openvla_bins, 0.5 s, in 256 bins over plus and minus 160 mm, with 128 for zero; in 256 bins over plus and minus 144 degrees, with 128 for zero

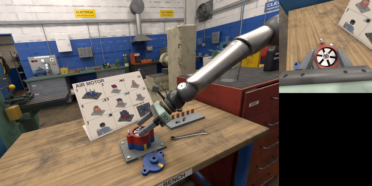R 6 139 512, -76 64 12, -9 -28 96, 63. Base. Camera 377, -11 -95 -29

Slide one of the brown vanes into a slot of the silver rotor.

150 102 133 128 127 128 135 128 128 128
